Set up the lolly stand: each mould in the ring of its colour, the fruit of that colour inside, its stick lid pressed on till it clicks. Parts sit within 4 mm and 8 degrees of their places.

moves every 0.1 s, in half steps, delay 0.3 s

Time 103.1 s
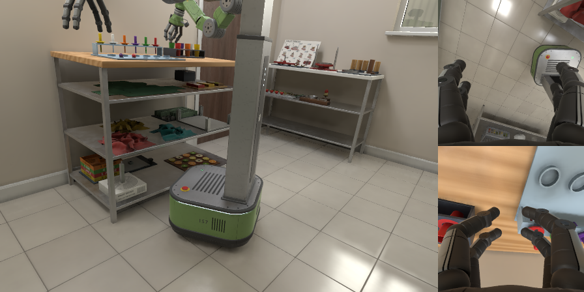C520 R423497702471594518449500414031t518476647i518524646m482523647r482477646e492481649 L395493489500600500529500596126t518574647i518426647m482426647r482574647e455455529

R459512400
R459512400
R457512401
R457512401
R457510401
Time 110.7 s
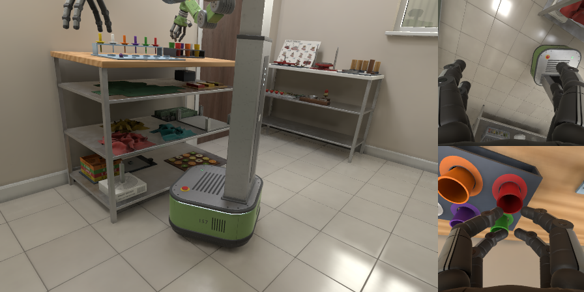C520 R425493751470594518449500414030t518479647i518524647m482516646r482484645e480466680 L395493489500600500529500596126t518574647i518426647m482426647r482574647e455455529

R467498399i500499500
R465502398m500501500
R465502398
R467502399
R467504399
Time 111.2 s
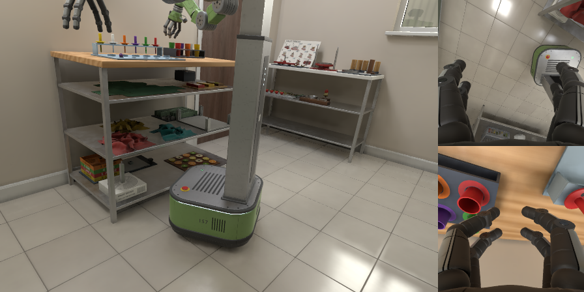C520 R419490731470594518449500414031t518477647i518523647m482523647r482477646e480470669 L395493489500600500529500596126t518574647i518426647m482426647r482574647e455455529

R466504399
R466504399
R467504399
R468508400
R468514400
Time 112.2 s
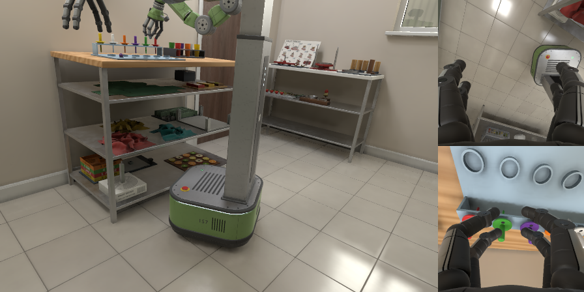C520 R400494677471594518449500414031t518477647i518523647m482523647r482477646e480477646 L394493489500600500529500596126t518574647i518426647m482426647r482574647e455455529

R469518402
R469520402
R469520402
R467520403
R467518403
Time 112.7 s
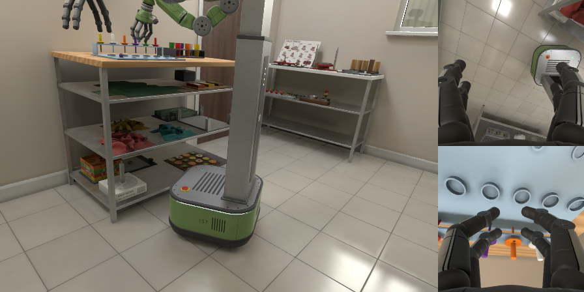C520 R391499650471594518448501414031t518477647i518523647m482523647r482477647e476478638 L394493489500600500529500596126t518574647i518426647m482426647r482574647e455455529

R469518402
R469518407
R473520416
R481524441
R490526465
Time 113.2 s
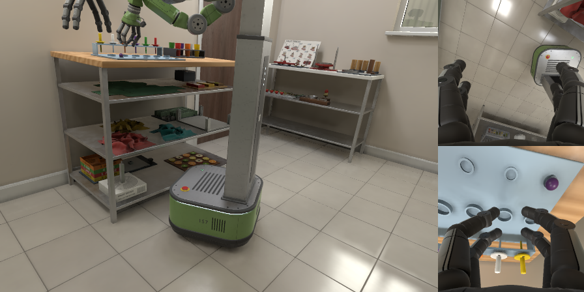C520 R381506620471594518448501414031t518477647i518523647m482523647r482477647e467476626 L394493489500600500529500596126t518574647i518426647m482426647r482574647e455455529

R498516486
hold
hold
R501498502
R501500502t500504500i500497500m500497500r500503500
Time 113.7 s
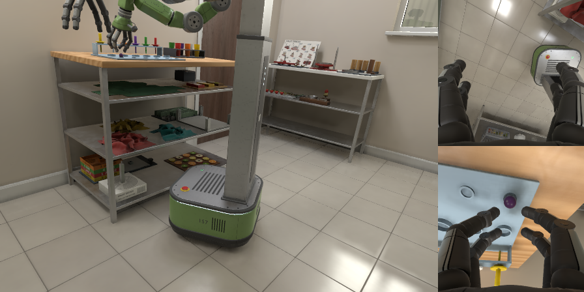C520 R377511608471594518449500414031t518477647i518523647m482523647r482477647e464475623 L394493488500600500529500596126t518574647i518426647m482426647r482574647e455455529

R500510504t500506500i500495500m500495500r500505500
R501520506t500506500m500495500
R501522506t500506500i500495500m500495500r500505500
R502520504t500506500i500495500m500495500r500505500
Rt500506500i500495500m500495500r500505500
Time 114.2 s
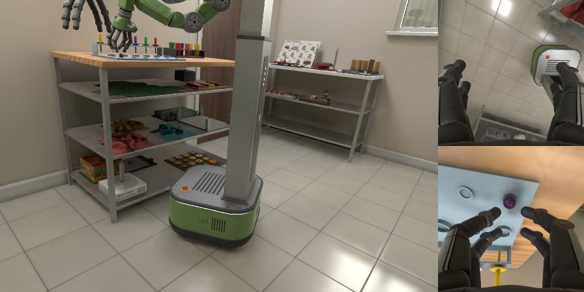C520 R376513608471594518449500414023t518481647i518520647m482521647r482480647e465476623 L394493488500600500529500596126t518574647i518426647m482426647r482574647e455455529

R503502501t500501500i500499500m500494500r500505500
Rm500494500r500505500
Rt500504499i500496499m500498499r500502500
Rt500508497i500491497m500495497r500505497
Rt500509497i500489497m500494497r500506497
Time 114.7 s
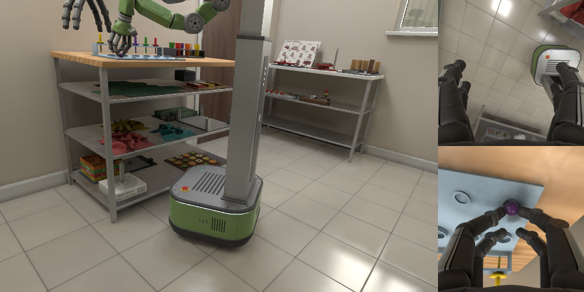C520 R376516609470594518449500414015t518486648i518517647m482514647r482486647e465477623 L395493489500600500529500596126t518574647i518426647m482426647r482574647e455455529

hold
hold
R503482503
R506464508
R512456532
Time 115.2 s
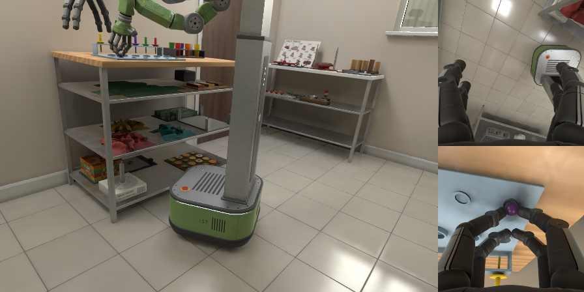C520 R376516609470594517449500414013t518487647i518516647m482507644r482493644e465477623 L394493489500600500529500596126t518574647i518426647m482426647r482574647e455455529

R519462559
R527466582
R530470596
R533474601
R533474603
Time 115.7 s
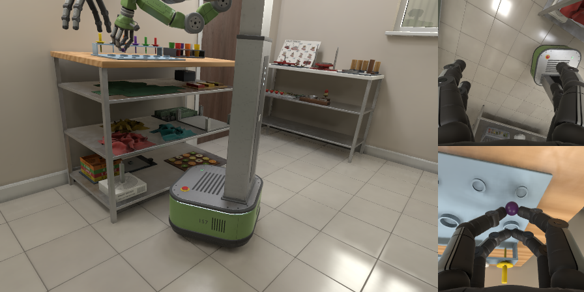C520 R378508615470594517449500414013t518488647i518516647m482507644r482493644e466477626 L394493488500600500529500596126t518574647i518426647m482426647r482574647e455455529

R533474603
R533474603
R533474601
R533472601
R531472604
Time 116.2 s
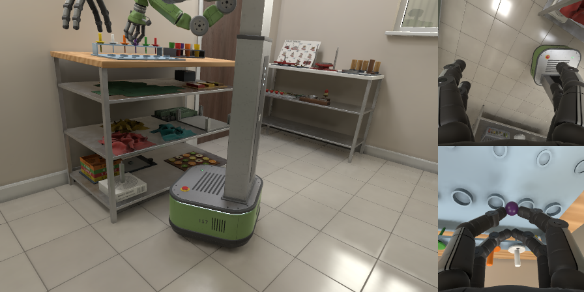C520 R387501645470594517449499414013t518488647i518516647m482507644r482493644e474478638 L394493489500600500529500596126t518574647i518426647m482426647r482574647e455455529

R531474604
R533474601
R533474601
R533474601
R533474601
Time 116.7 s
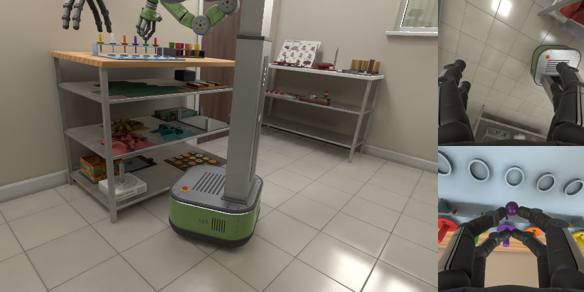C520 R394494669470594517449499414013t518488647i518516647m482507644r482493644e476477645 L394493489500600500529500596126t518574647i518426647m482426647r482574647e455455529

R534476601
R533480603
R533488603
R533496603
R533502603
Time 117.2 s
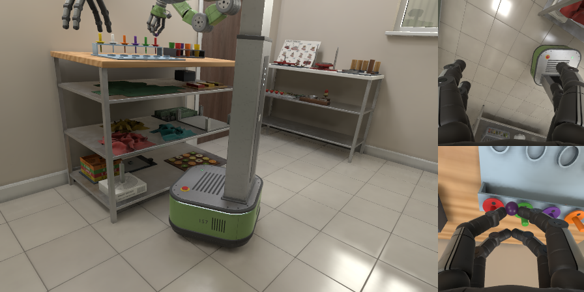C520 R402488697470594517449499414013t518488647i518516647m482507644r482493644e476473655 L394493489500600500529500596126t518574647i518426647m482426647r482574647e455455529

R533504603
R534502605t500506497i500489495
R533502603
R533502603
R533502603
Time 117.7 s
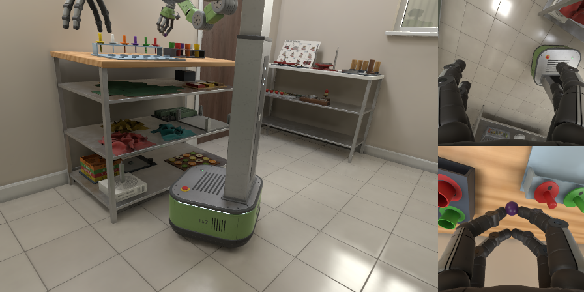C520 R411487725470594517449499414013t518488647i518516647m482507644r482493644e476469669 L394493489500600500529500596126t518574647i518426647m482426647r482574647e455455529

R533502603t500507498i500491497
R533502603t500505499
R533502603m500498499
R531502598t500497501i500504503m500503502r500497502
R521502559t500498501i500504502m500502501
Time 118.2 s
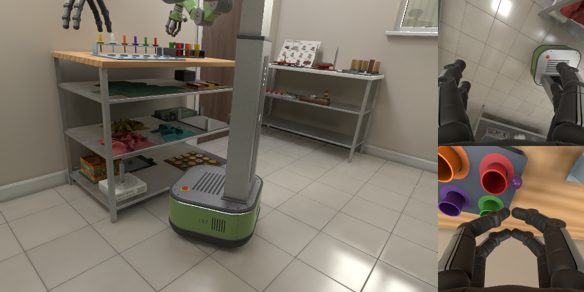C520 R419488753470594517449499414000t518493644i518508643m482507644r482493644e476463685 L395493489500600500529500596126t518574647i518426647m482426647r482574647e455455529

R507500517t500502499i500498500m500497499r500503499
R501498497t500499501i500500501m500501501r500499501
Rt500501500i500498500m500498500r500502500
Rt500497502i500503502m500503502r500497502
Rt500498501i500500501m500502501r500499501
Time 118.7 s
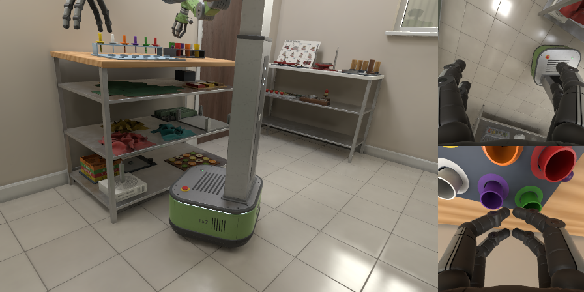C520 R425489773470594517449499414000t518493645i518509645m482507645r482492645e477455697 L395492489500600500529500596126t518574647i518426647m482426647r482574647e455455529

Rm500502501
hold
hold
hold
hold
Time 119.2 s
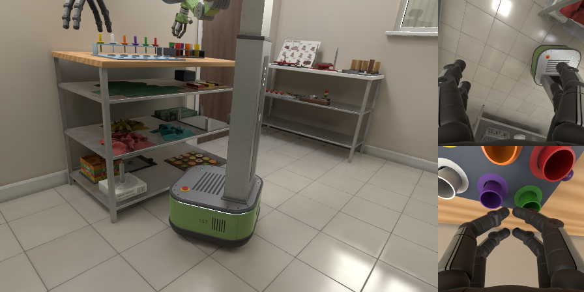C520 R425489772470594517449500414003t518490647i518510647m482509646r482490647e477455697 L395493489500600500529500596126t518574647i518426647m482426647r482574647e455455529

R500484489500492500500t500495500i500506500m500506500r500495500
R496474480500484500500t500489500i500511500m500511500r500489500
R493474468500476500500t500487500i500514500m500513500r500487500
R490482461500470500500i500510500
R491492458500468500500r500494500
R491502458500466500500
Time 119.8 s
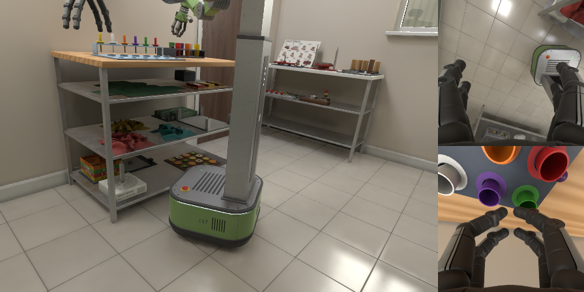C520 R424486771469594516454500411011t518486647i518513647m482514647r482487647e477454696 L395493489500600500529500596126t518574647i518426647m482426647r482574647e455455529

R489512459500468500500
R488516462500470500500
R490520461498470501500
R490520461498468501500
R490520461500468500500
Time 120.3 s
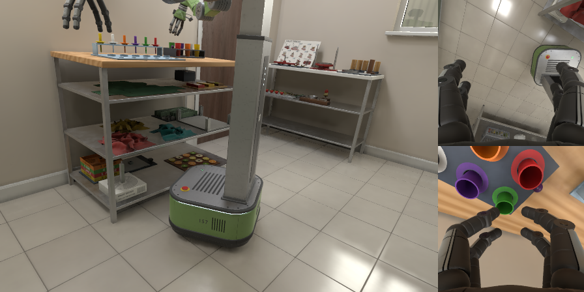C520 R421485760466594507481500402031t518477647i518523647m482523647r482477647e477456693 L395493489500600500529500596126t518574647i518426647m482426647r482574647e455455529

R491520463500470500500
R492524466500474500500
R494526472500478500500
R497532484
R499532494500496500500
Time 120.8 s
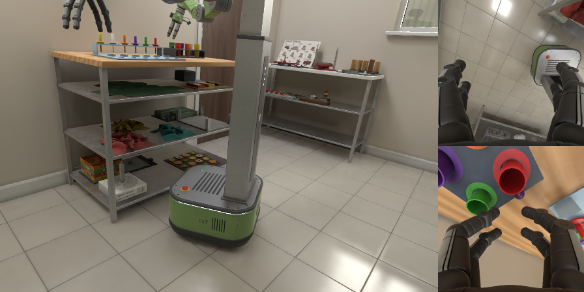C520 R418491749466594497510500401031t518477647i518523647m482523647r482477647e476459689 L395493489500600500529500596126t518574647i518426647m482426647r482574647e455455529

R501520497
R502506499
hold
hold
hold
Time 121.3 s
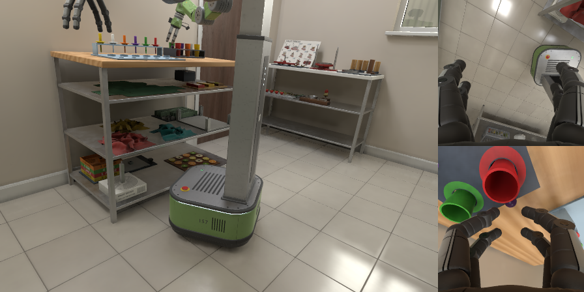C520 R417499746466594493520500402031t518477647i518523647m482523647r482477647e477462687 L395493489500600500529500596126t518574647i518426647m482426647r482574647e455455529

hold
R501498497
hold
R503498497
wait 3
R500510500
R500522500
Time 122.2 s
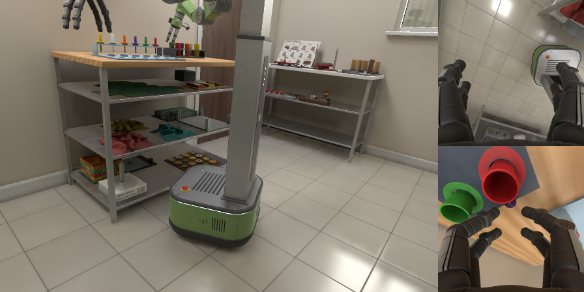C520 R417499745466594493520500402031t518477647i518523647m482523647r482477647e477462687 L395493489500600500529500596126t518574647i518426647m482426647r482574647e455455529

R500526500
R502522499
hold
hold
R501498497
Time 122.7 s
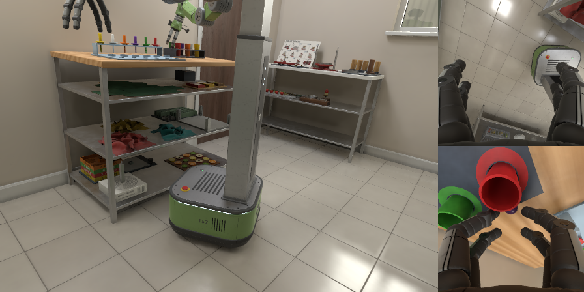C520 R417504746466594493520500402031t518477647i518523647m482523647r482477647e477464686 L395493489500600500529500596126t518574647i518426647m482426647r482574647e455455529

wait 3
R502500499t500505500i500495500m500495500r500505500
R502502499
Rt500505500i500495500m500495500r500505500
Rt500505500i500495500m500495500r500505500
Rt500505500i500495500m500495500r500505500
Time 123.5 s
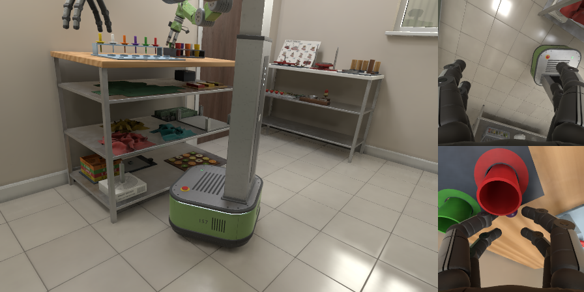C520 R417505746466594493520500402027t518479647i518521647m482521647r482478647e477464686 L395493489500600500529500596126t518574647i518426647m482426647r482574647e455455529

Rt500505500i500495500m500495500r500505500
Rt500500499i500499500m500495500r500505500
Ri500500499m500495500r500505500
Rt500505498i500494497m500497498r500504498
Rt500509498i500489496m500493497r500507497
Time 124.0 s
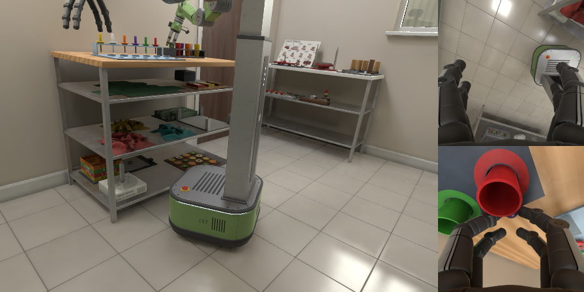C520 R417505746466594493520500402017t518484647i518517647m482515647r482485647e477464686 L395493489500600500529500596126t518574647i518426647m482426647r482574647e455455529

R502496499
R502480499
R501460497i500489497m500498499
R502446499
R503442501500502500500
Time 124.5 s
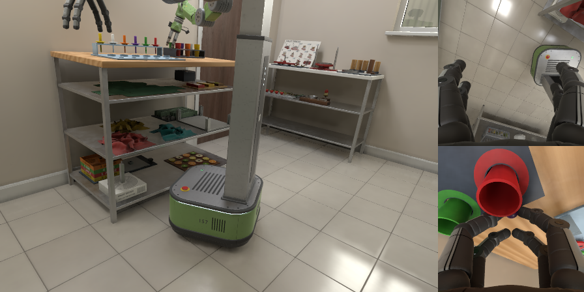C520 R417505746466594493520500402015t518486647i518517647m482507644r482492645e477464686 L395493489500600500529500596126t518574647i518426647m482426647r482574647e455455529

R507448512500508500500
R512458528500516500500
R515472541500526500500
R519484550497532499500
R520492557500534500500
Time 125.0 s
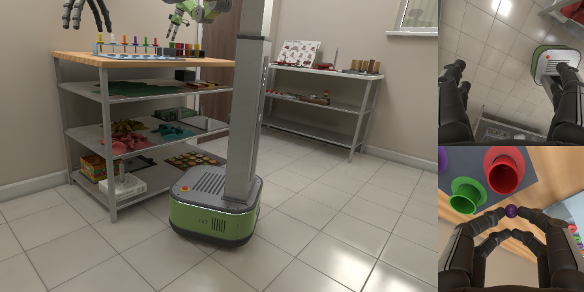C520 R417492747466594494518500402015t518486647i518516647m482507644r482493644e476459688 L395493489500600500529500596126t518574647i518426647m482426647r482574647e455455529

R520498557500536500500
R521502554500536500500
R521502554502536499500
R521502554503536501500
R519502555503536501500
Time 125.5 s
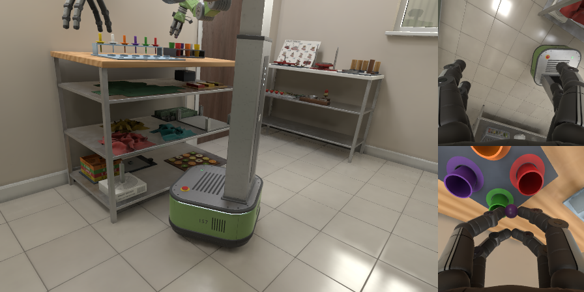C520 R422489761466594503489499401015t518486647i518516647m482507644r482493644e477455694 L395493489500600500529500596126t518574647i518426647m482426647r482574647e455455529

R518508553502534499500
R518516547502530499500
R513524531500520500500
R506526515501510502500
R502516504
